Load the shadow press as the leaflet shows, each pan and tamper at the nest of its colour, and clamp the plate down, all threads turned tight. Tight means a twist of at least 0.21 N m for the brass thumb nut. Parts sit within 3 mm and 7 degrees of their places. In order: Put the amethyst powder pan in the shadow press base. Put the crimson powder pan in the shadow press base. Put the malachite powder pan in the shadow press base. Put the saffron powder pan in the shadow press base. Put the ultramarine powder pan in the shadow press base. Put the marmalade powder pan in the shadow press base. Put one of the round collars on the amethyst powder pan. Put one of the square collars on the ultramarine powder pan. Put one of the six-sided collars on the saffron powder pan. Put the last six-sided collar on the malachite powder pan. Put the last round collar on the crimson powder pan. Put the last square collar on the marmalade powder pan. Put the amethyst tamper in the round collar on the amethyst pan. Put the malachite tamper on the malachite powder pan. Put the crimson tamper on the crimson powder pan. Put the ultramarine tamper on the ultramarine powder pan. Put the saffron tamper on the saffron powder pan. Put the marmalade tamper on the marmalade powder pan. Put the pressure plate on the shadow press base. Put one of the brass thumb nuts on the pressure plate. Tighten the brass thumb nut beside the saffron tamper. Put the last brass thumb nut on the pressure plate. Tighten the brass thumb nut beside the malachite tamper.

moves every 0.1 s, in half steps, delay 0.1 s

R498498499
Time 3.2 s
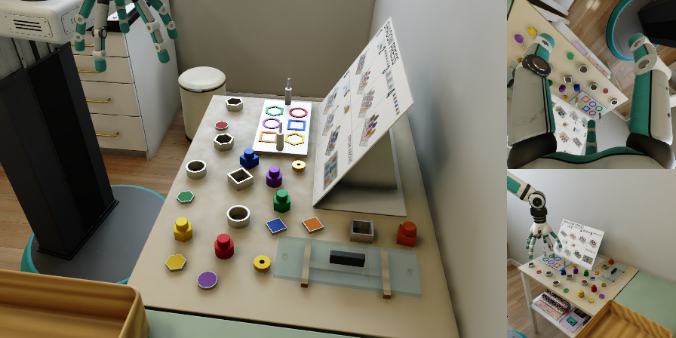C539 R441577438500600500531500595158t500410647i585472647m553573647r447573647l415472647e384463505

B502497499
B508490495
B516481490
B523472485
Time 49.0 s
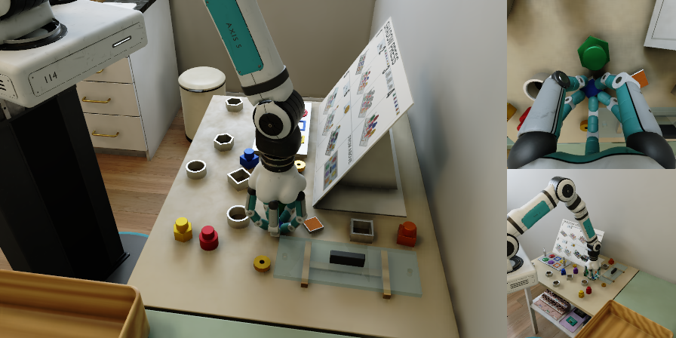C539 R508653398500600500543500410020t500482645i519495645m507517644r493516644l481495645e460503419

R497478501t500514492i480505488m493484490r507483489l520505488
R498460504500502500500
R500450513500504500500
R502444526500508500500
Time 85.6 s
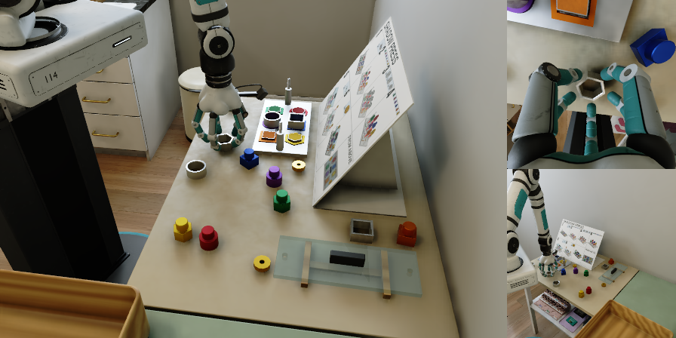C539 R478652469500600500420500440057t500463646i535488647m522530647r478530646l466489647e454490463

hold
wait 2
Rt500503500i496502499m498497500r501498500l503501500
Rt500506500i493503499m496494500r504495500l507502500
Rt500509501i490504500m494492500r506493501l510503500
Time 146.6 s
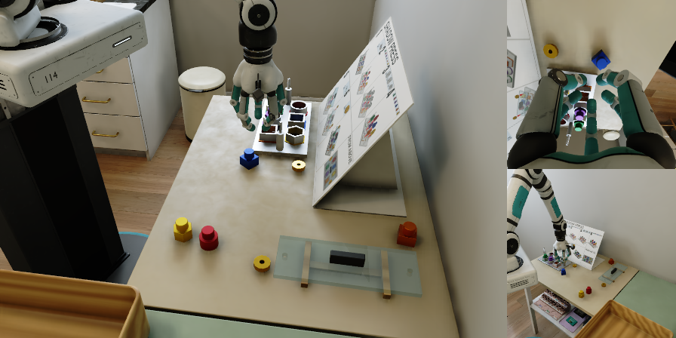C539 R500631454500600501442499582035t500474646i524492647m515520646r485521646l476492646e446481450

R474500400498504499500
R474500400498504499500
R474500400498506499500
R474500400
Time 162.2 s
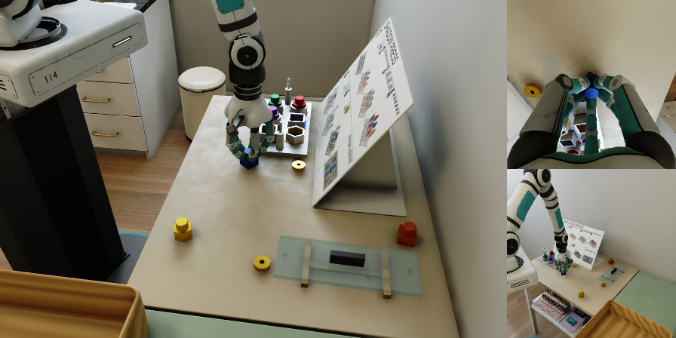C539 R495648451500600500470500595020t500482647i517495647m511515647r489515647l483495647e456491449

R498494499t500513493i482506489m490485490r511485489l518506489
R498486499
R498476499500498500500i482505489
R500464500500496500500
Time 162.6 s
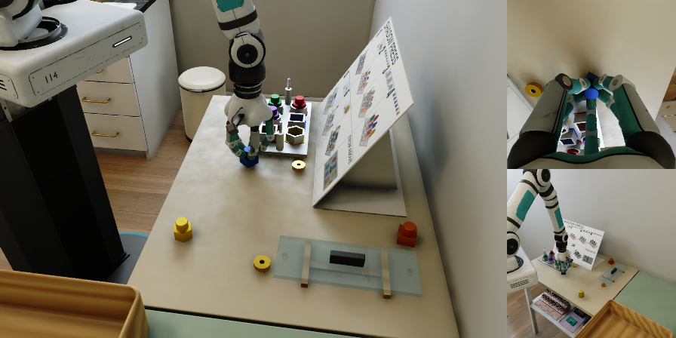C539 R495646451500600500470500595018t500483646i517495647m510514646r490514646l484495646e455489449

R501452503500492500500
R503444506501488498500
R509438514500482500500
R517434523500478500500
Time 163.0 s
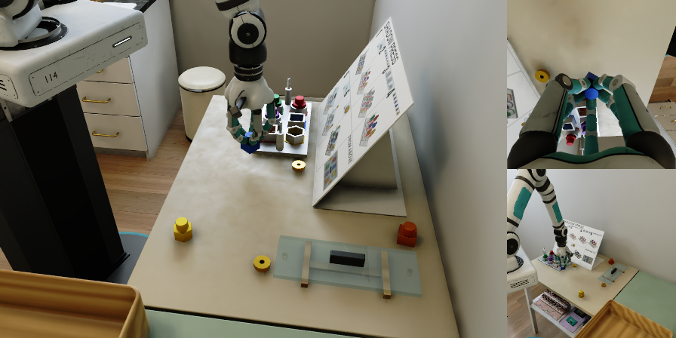C539 R496634452500600500461500592018t500483646i516495646m510514646r490514646l484495646e447482450

R528440536500476500500
R539452550500474500500
R549466561500470500500
R555482566500468500500
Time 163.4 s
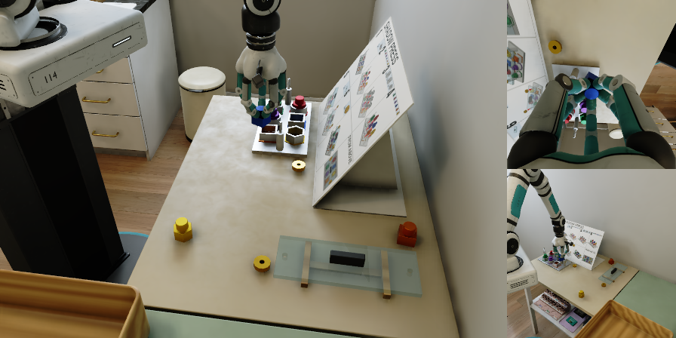C539 R504624461500600500445500584018t500483646i516495646m510514646r490514646l484495646e443479453

R558498570500466500500
R559508572501466498500
R557516572501470498500
R553522567500472500500
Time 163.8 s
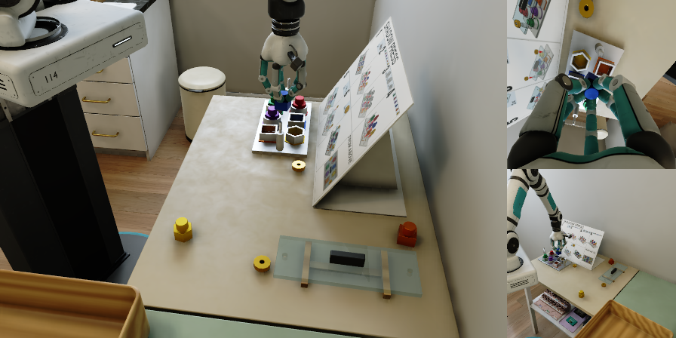C539 R517624477500600500426500567018t500483646i516495646m510514646r490514646l484495646e449485461

R542532552501478498500
R526542532501484498500
R512540516501490498500
R502530505
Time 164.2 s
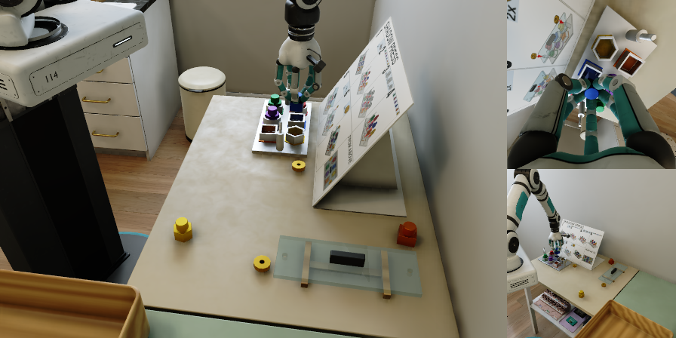C539 R526633487500600499416500554018t500483646i516495646m510514646r490514646l484495646e457495467

R497518501
R496506498
hold
hold
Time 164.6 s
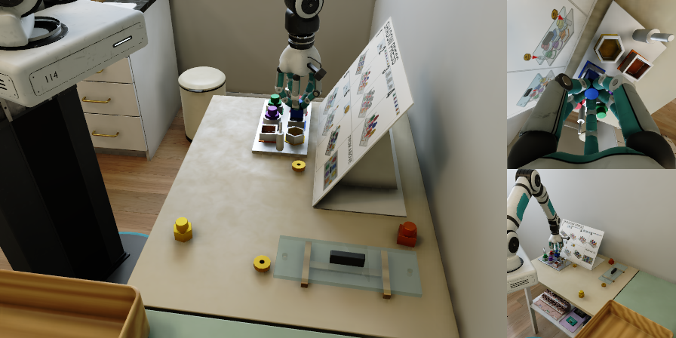C539 R526637488501600500416501554018t500483646i516495646m510514646r490514646l484495646e459498468

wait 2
R498500499500498500500
R498504499500496500500
R498508499500494500500i482504489m491485490r511486490
R498508499500494500500
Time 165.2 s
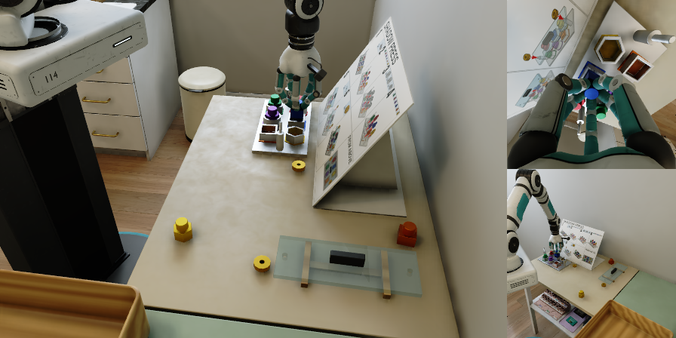C539 R526638488500600500415501552018t500483646i516495646m510514646r490514646l484495646e460499468

R497506501
R497506501
R498506499
R498506499
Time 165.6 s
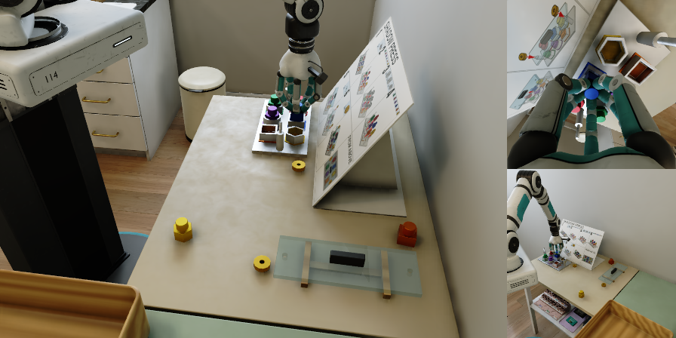C539 R526640488500600499414500550018t500483646i516495646m510514646r490514646l484495646e461501469

R496506498
R496506498
R498506499
R498506499
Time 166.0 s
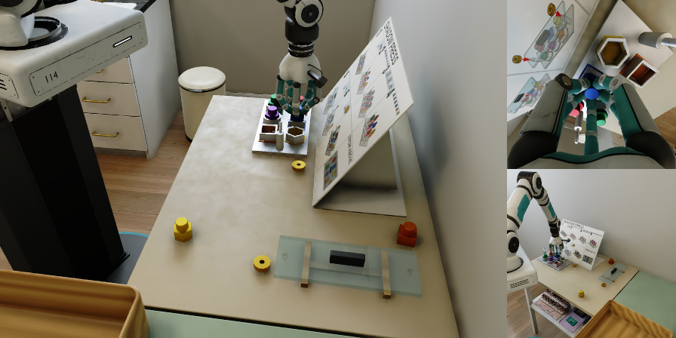C539 R526642488500600499414500550018t500483646i516495646m510514646r490514646l484495646e462502469

R497506501
hold
hold
R496498498
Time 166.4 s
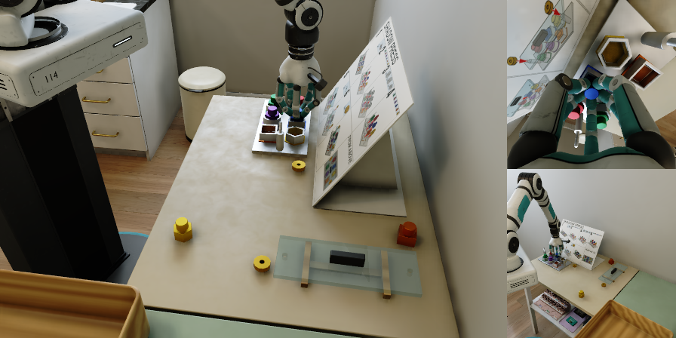C539 R526643488500600500414500550018t500483646i516495646m510514646r490514646l484495646e462503469

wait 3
Rt500507497i490502495m495492495r506492495l510503495
Rt500501500i499500500m499499500r501499500l501500500
Rt500499500i501500500m500501500r500501500l499500500
R498498499m500501500r500501500
Rt500499499i500500499m500500499r499501499l499500499
Ri501500499m501500499
Rt500495499i504498499m503503499r497503499l496498499
Rt500493500i508497500m505506500r495506500l492497500
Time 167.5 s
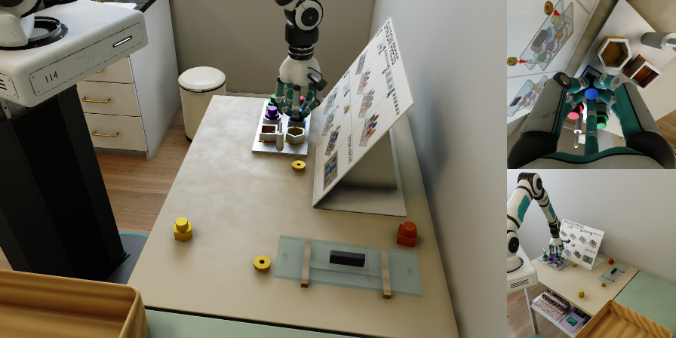C539 R526643488500600500414500550023t500481646i519494646m512516646r488516646l482494646e462503469

Ri506498500r496505500
Rt500497501m502504501l496499501
Rm500501501r500501501
hold
R498496499
R498494499
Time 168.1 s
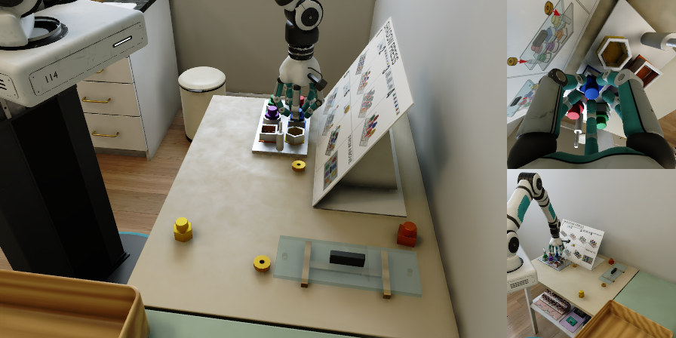C539 R526643488500600500414500550036t500474647i525492646m516521647r485521647l475492647e462503469

R497486501
R496472500
R492458493
R485446481
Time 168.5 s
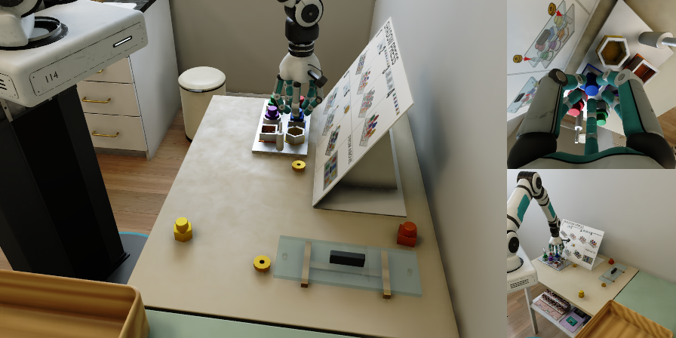C539 R526639488500600500414501550035t500474647i525492646m515521647r485521647l475492647e460499468

R474448463
R462460443500498500500
R450476428
R443488420
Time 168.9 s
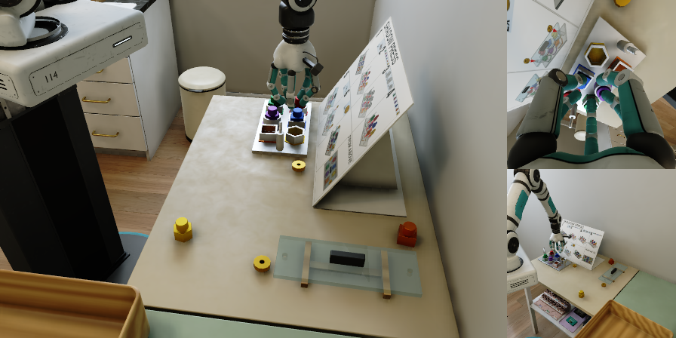C539 R519630478501600500413501550035t500474647i525492646m515521647r485521647l475492647e453489461

R440496418500504500500
R441500416500510500500
R441502416500514500500
R441504416500514500500
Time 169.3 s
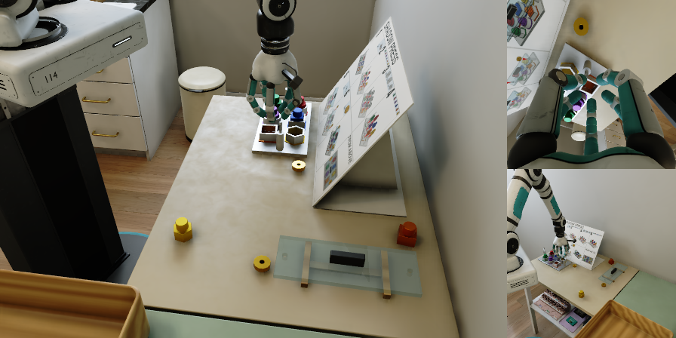C539 R507629459501600500416501554035t500474647i525492646m515521647r485521647l475492647e447482452

R441504416499516502500
R441504416499516502500
R441502416500516500500
R441504416500518500500
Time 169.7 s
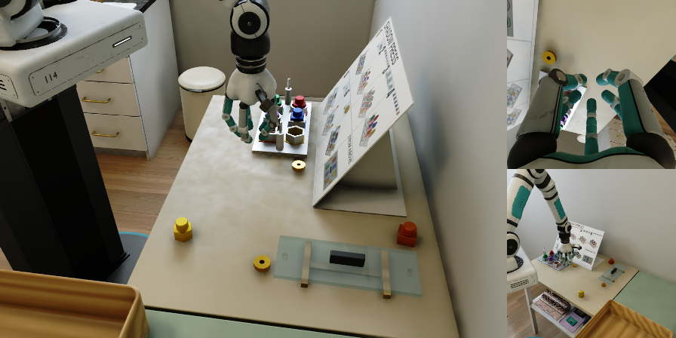C539 R494631440500600501423500564035t500474647i525492646m515521647r485521647l475492647e443479442

R441504416499518502500
R441504416499518502500
R441504416498518499500
R441504416498518499500
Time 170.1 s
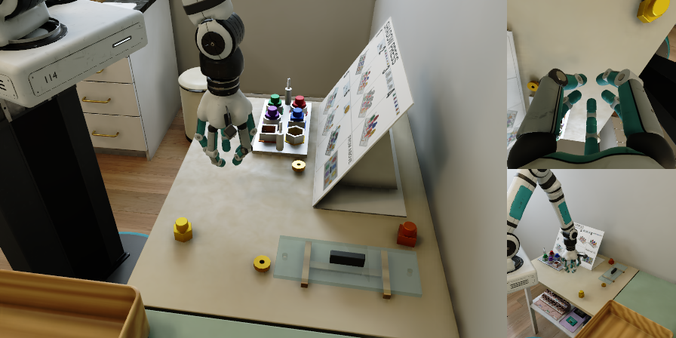C539 R481632422500600501433499574035t500474647i525492646m515521647r485521647l475492647e438477432

R441506416499516502500
R443512417499514502500
R446518423497514501500
R454524434497512501500
